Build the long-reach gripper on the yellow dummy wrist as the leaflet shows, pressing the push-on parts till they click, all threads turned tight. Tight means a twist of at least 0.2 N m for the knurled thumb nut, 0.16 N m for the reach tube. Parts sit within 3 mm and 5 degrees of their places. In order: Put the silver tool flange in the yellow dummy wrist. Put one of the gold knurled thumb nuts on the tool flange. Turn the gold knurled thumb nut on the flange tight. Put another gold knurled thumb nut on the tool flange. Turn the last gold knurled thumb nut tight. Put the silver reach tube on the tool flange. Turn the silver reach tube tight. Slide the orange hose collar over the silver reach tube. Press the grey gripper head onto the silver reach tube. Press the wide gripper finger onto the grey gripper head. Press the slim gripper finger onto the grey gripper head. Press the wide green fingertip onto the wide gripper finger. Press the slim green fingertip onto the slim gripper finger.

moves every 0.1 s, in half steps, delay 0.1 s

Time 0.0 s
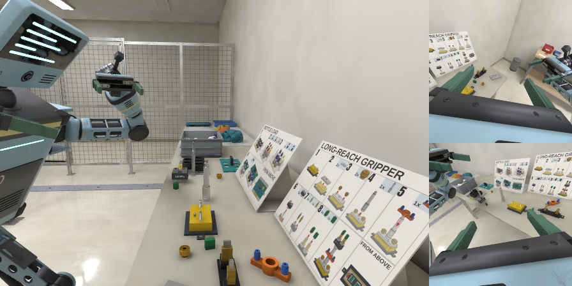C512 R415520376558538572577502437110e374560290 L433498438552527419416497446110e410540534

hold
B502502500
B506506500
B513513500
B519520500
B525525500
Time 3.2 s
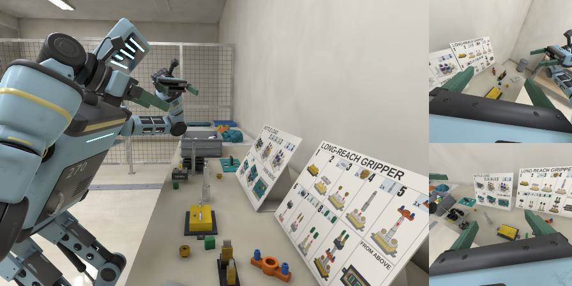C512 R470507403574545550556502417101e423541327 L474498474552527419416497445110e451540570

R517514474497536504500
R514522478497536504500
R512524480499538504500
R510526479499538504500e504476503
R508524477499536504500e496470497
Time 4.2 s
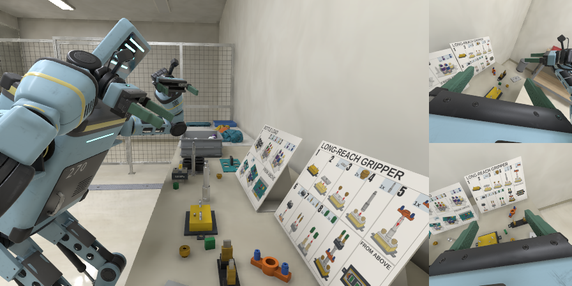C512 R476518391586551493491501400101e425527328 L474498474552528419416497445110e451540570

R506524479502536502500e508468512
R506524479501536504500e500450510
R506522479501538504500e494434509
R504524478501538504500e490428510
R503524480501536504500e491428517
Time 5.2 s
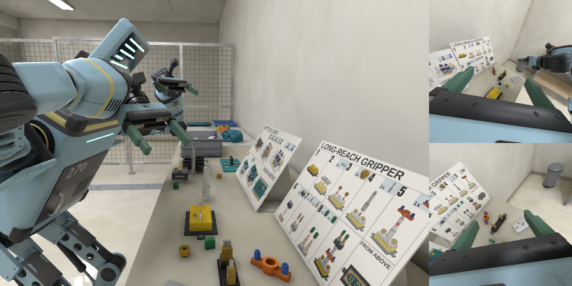C512 R479530380562555444433501426098e425500336 L474498474552527419416497445110e451540570

R503524482503536505500e511466532
R501522484504536503497e513472533
R501524484504536503497e513478531
R501524484504536503500e515482531
R501522484502536500500e515486529
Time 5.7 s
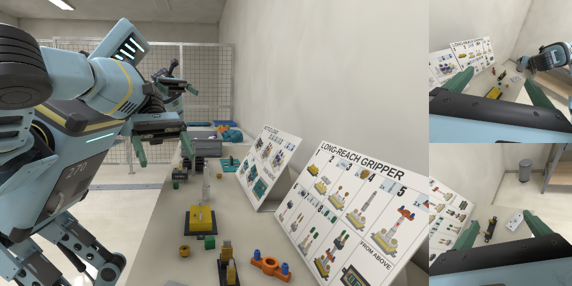C512 R479537375536558427410501456095e428491346 L474498474552527419416497445110e451540570

R500524486502536500500e518492527
R500524486504536503500e518496525
R500524486504536503500e516498523
R500524486504536501500e517502521
R500524486504536501500e517504519
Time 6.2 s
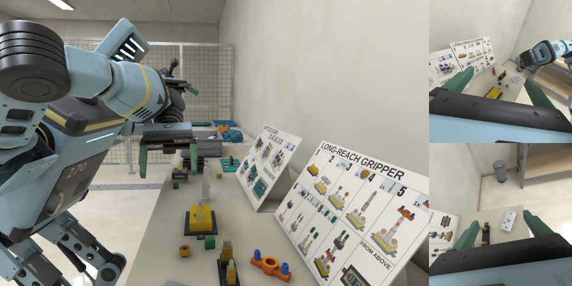C512 R480543371512560421401501485095e432490351 L474498474552527419416497445110e451540570

R502526486504536501500e518508515
R503534484504534501500e519516509
R501550480502528500500e518526501
R500566474502522500500
R501584468502516500500
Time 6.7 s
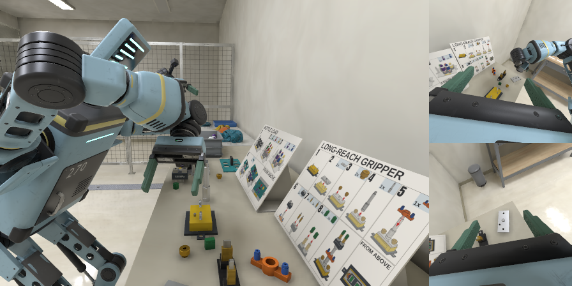C512 R480552367487563423401500517095e437493355 L474498474552527419416497445110e451540570

R502596464502512498500
R503602462500512498500
R502600464500510500500
R502594466502510500500
R501582470502508500500e513542496
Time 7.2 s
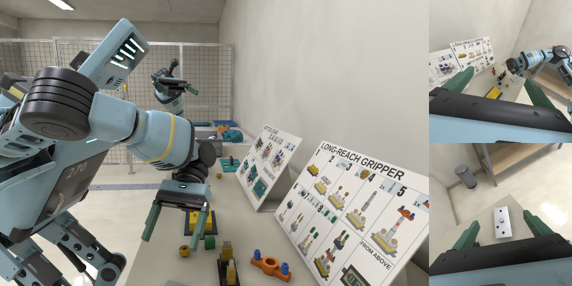C512 R481577358478563426404500529095e441507351 L474498474552528419416497445110e451540570

R502560478500506500500
R502538486
R501520494
R500506498
hold
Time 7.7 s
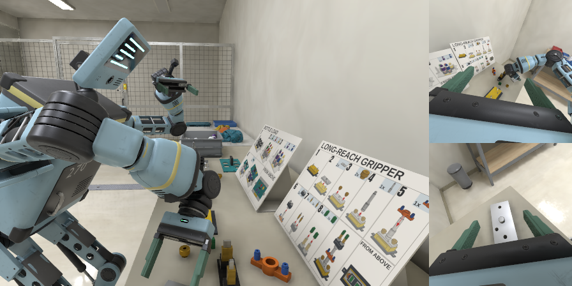C512 R481591353474564427406500534095e444515350 L474498474552527419416497445110e451540570

hold
R498506498502500500497
R497514493502500498489
R496524487
R494532485500498500492
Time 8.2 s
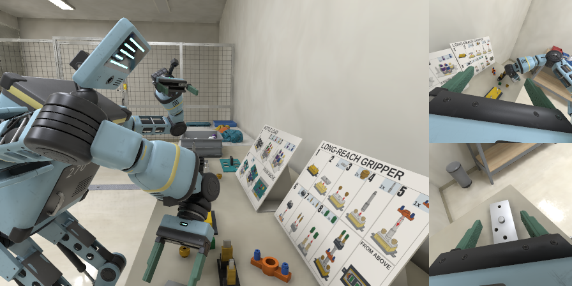C512 R481593352475565428406500534084e443516349 L474498474552527419416497445110e451540570

R494534485
R494530487
R497520491
R499512496
hold
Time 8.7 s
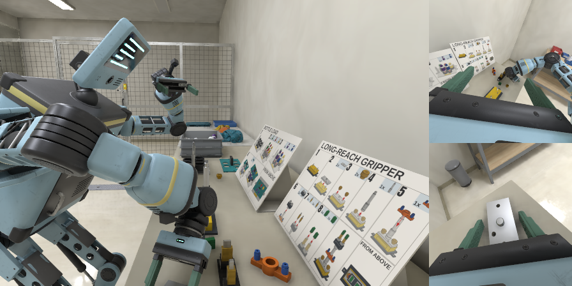C512 R480600348475565428405500533076e443520348 L474498474552528419416497445110e451540570

R498502498500500500497
R500500498500500500460
R500500500500500500460
R500500500500500500460
hold
R500500500
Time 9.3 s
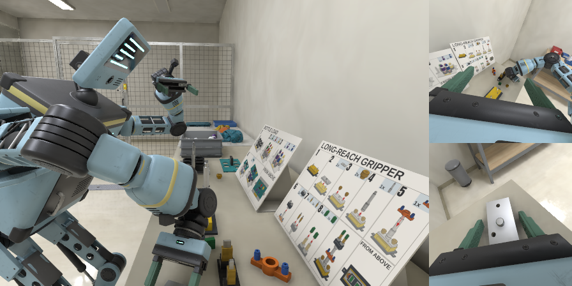C512 R479601348475565428405500533076e443520348 L474498474552527419416497445110e451540570

R500500500500500500460
R500500500500500500490
R500500500500500500490
R500500500500500500490
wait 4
R500492500
R500484502
R502472502500496500500
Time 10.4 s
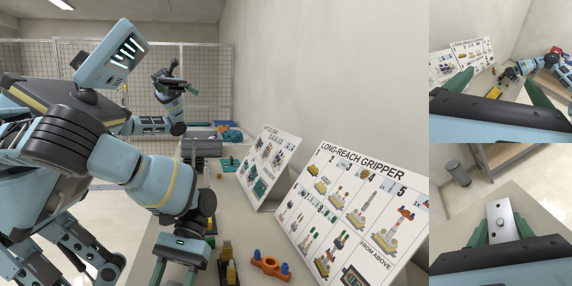C512 R479600348475565428405500533056e443520348 L474498474552528419416497445110e451540570

R503466505500490500500
R505464509500482500500
R506468513500474500500
R507474515498468500500
R507478515498466500500e486492485
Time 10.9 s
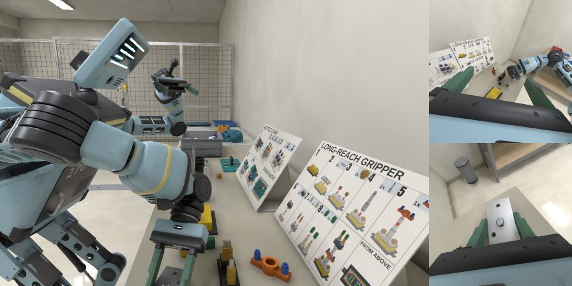C512 R480592350484565426402500520056e441514346 L474498474552527419416497445110e451540570

R507480515500464500500
R509480516500464500500
R509478518500464500500e484492485
R509480520500464500500e481500479
R509478518500464500500e481496480
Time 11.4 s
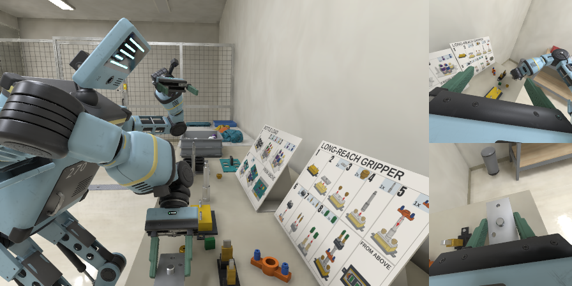C512 R482587354510565424401500487056e437512342 L474498474552527419416497445110e451540570

R507478517500464500500
R507480519500464500500e479498480
R508480522498464500500e478504476
R509480520500464500500e476506476
R509478520500464500500e472506473
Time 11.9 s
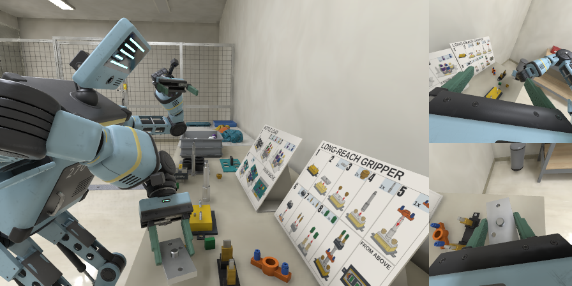C512 R485581360536565433412500452056e430511335 L474498474552528419416497445110e451540570

R506478521500464498500e471514471
R506480521500464498500e469516470
R506480521500464500500e469520470
R506482521500464500500e468512474
R504486521500464500500e466512474
